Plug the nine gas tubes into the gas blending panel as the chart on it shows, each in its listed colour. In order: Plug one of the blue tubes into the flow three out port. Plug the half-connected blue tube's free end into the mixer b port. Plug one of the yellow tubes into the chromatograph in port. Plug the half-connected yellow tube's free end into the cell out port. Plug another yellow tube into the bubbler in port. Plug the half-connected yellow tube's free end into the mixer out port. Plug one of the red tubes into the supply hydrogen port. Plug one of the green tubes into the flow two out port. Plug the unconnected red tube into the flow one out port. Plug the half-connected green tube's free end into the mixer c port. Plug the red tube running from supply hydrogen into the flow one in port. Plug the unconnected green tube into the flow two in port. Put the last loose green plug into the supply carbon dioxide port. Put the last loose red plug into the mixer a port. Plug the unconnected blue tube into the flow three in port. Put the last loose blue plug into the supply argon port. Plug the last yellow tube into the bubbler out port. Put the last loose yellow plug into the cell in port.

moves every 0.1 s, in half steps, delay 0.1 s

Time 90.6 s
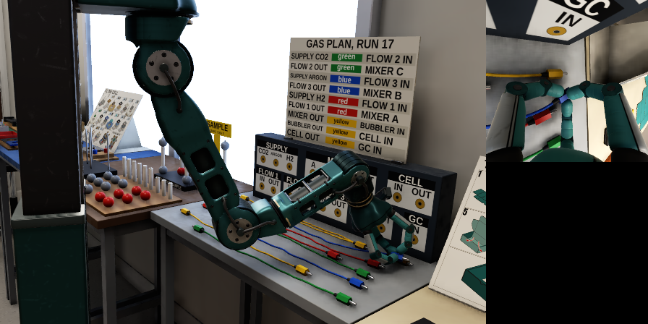C513 R589602492561577479509468406012t500486636i508504635m483510636e496579476

R491458505505478485500m506495496
R479458516507462481500m506495496
R468466531508450479500t500505496m506495495
R461478540510442481500t500506496i498498499m507494495
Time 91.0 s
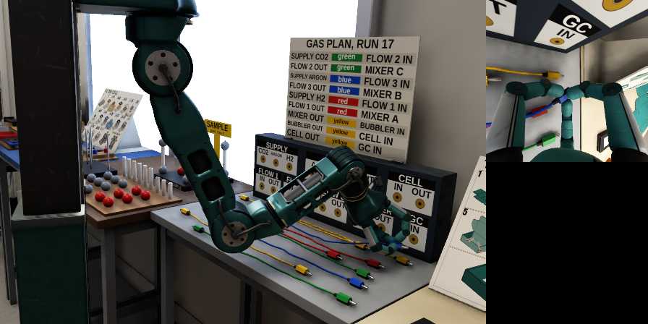C513 R586594495572569497525470408012t500486636i508504635m483510636e491582472

R458486543511440482500t500506495i498498498m508493494
R458494546514440482500t500507495i497497498m508493493
R456496550516442485500i498498498m508493493
R450496558516450488500i498498499m508493493
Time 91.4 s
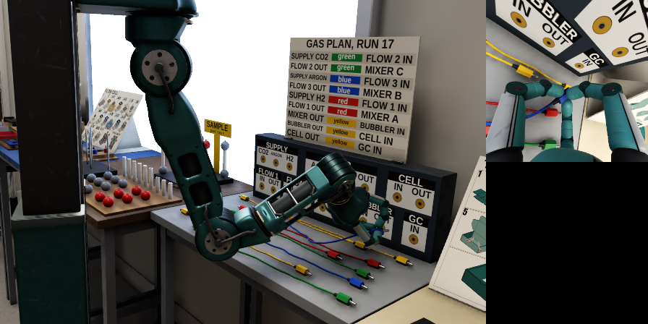C513 R577591506574557536559472424011t500486636i507504634m484510636e486584469

R444494566512458489500i499498500m508493493
R435494574506466492500t500505496i502500502m505494495
R431494579503472495500i502500502m505494495
R440498586501474499500i502500502m505494495
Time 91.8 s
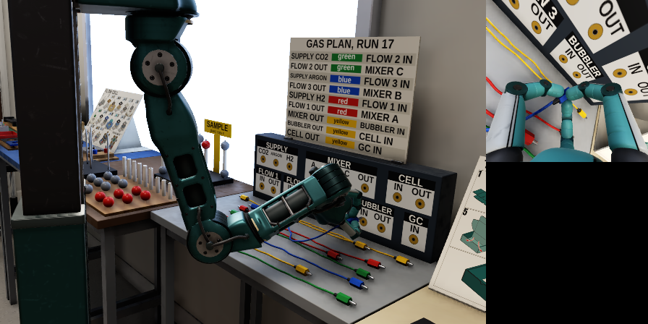C513 R564589521563549560577472442011t500486636i507504634m484509636e481585471

R453510589498474504500i502500502m506494495
R482526588496476514500i501499501m506494495
R506540583494478521500t500506495i500498500m507493494
R519540563494484521500t500507495i499498500m507493494
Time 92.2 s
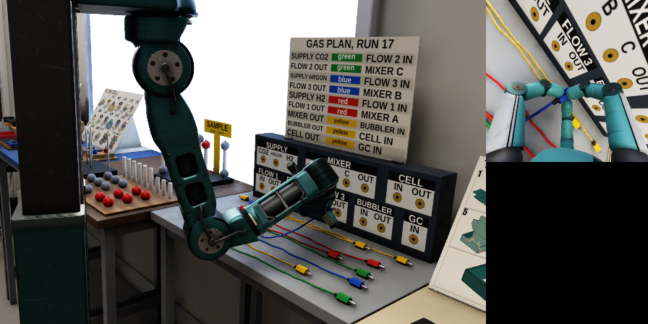C513 R556593541548553570587476458012t500486636i508504635m484509636e487583477

R519530542495490518500i498497499m508492493
R512516519i498497499m508492493
Ri498497499m508492493
Rt500506495i500498500m507493494
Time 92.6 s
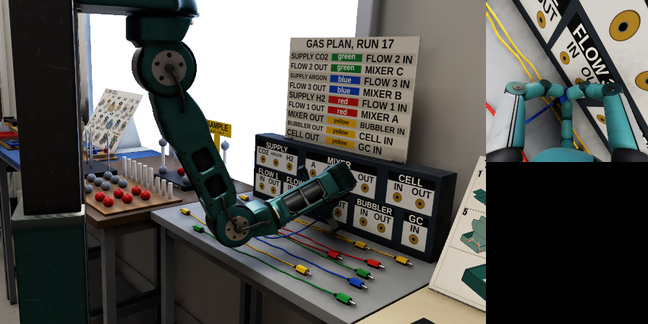C513 R559599549538559571592484464012t500486636i508504635m484510636e493580480

R500498500t500505496i501499501m505494495
Ri501499501m505494495
R508498503500498500500i501499501m505494495
R514496507500496500500i501499501m505494495
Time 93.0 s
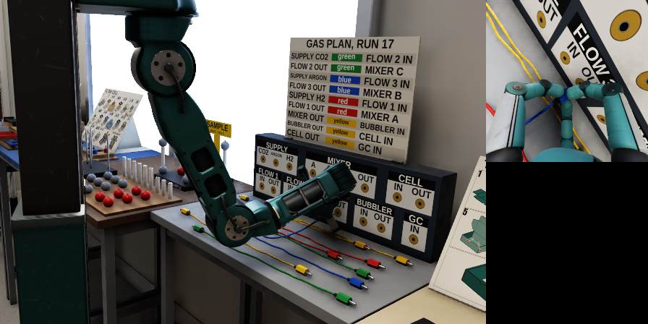C513 R559599549538559571592484464012t500486636i508504635m484510636e494580481

R514496507500496500500i501499501m505494495
R510498505t500506496i501499501m505494496
R508500506i501499501m505494496
R507500507501502499500i501499501m505494496
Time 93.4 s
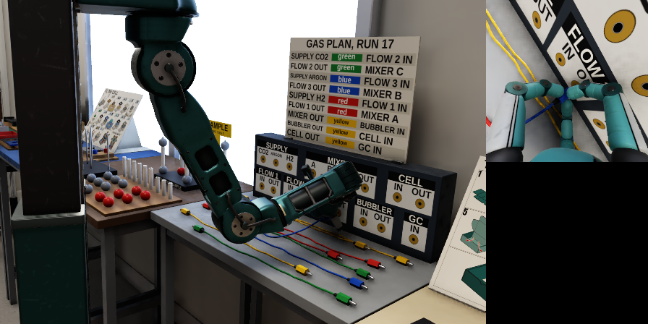C513 R561598550536559572593484466012t500486636i508504635m484510636e497578482

R505498503508510491500i501499501m505494495
R504496502514518482500i501499501m505494495
R504496502517522477500i501499501m505494496
R504494502518522478500i496498496m506494496
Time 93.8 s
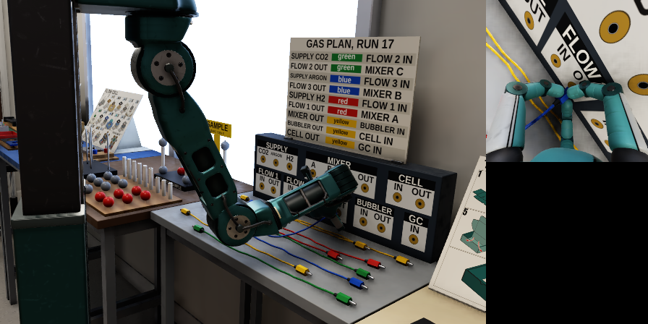C513 R562597551547551572588479457012t500486636i508505636m483510635e489582479

R504496502512514487500i495497495m507493495
R505498503t500504497i497498497m506494496
R508498506t500505496i498499498m506493495
R508498506t500507496i499500500m507492495
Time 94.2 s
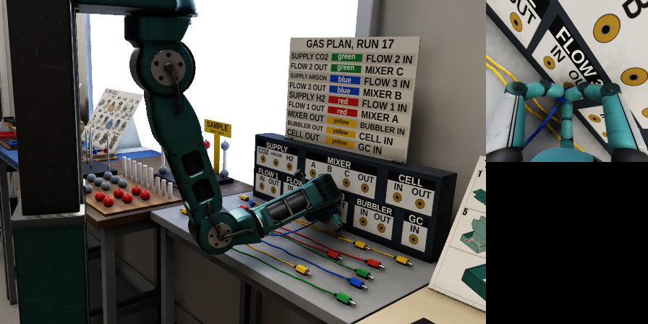C513 R563597551557542571582475448010t500485636i505503632m483510635e485583478

Rt500507495m507492494
Rm507492495
Rm507492495
Rm507492495
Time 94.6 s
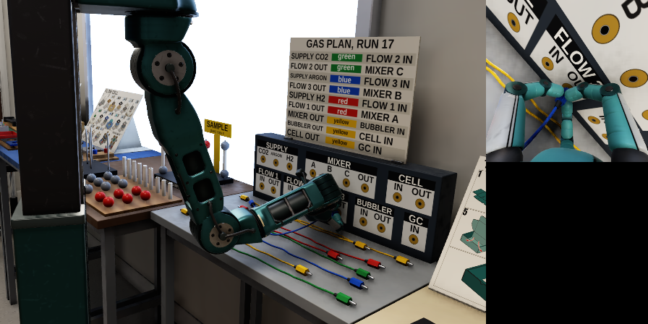C513 R564597551557542571582475448010t500485636i505503632m483510635e485583478

Rt500505496m506494496
R501500501t500502499m502498499
R500500500t500499500i501500500m499500500
Rt500498500i501501500m499501500
R500502500500500497500t500498500i502501500m498501500
R499504499501504483500t500497500i503502500m498501500
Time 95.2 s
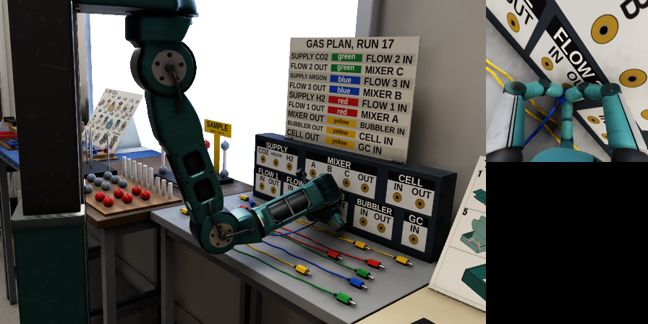C513 R564597551558541571582474448012t500484636i506503632m482510635e485583478

R495508497502506469500t500497500i504502500m497502500
R493508495501510462500t500497500m499501500
R495508497500512460500t500498500m501499500
R495508497498512462500m503498500
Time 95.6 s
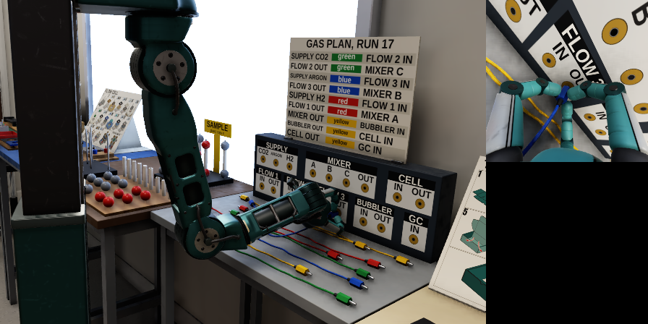C513 R563598551571524566569455443019t500480636i509505632m481511636e475586475

R495508497498512464500t500504500i502501504m501499501
R496504498500508479500t500506500i504502504m503498501
Rm504498501
R501500499t500505500
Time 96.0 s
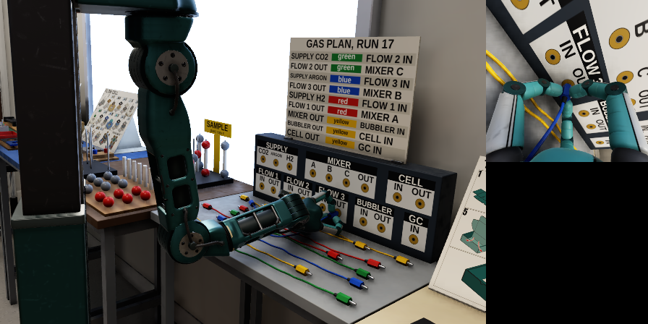C513 R562598550578512562557444440016t500485636i512507636m484509637e469587474

R501500499500500500500t500499500m505497500
Rt500502498i496498498m504497497
Rt500509493i487492490m513492489
Rt500514490i483490486m516491485
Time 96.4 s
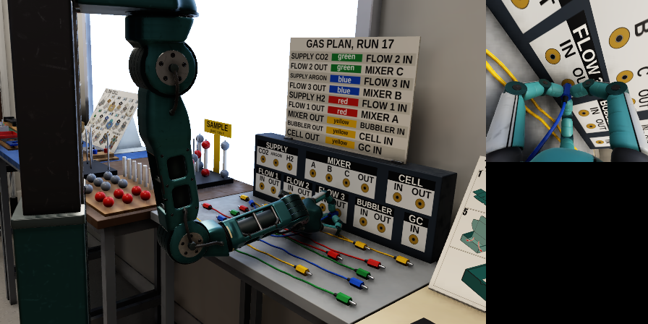C513 R563598550578512562557444440011t500486636i511506635m487507635e469587473

Rt500511493i487492490m513492490
R501502501t500512491i485491487m514492488
R504502502t500514490i483490485m516490486
R507502505t500515489i481489483m518490485
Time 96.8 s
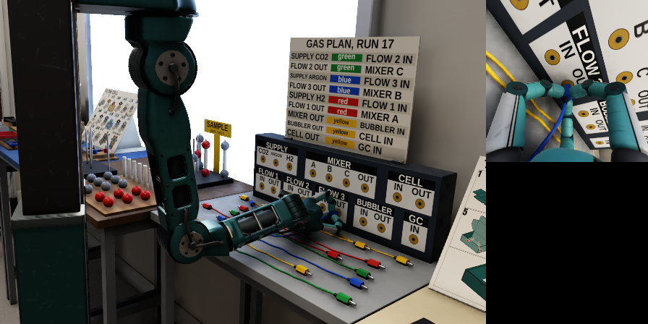C513 R563598550577512562557444440011t500486635i511506635m487507635e470587474

R510504505t500516488i480488481m519489483
R512504508501500499500t500516487i479487480m520488481
R515504511m520488482
R518504511
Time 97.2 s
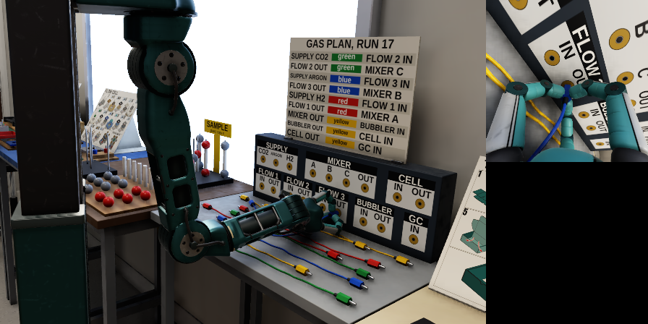C513 R563598551577511562557444440011t500487635i511506634m487507635e471587474

R519502512
R519502512500502500500
R514504509t500512492i484490487m516491488
R508502503t500504498i494496497m506496497
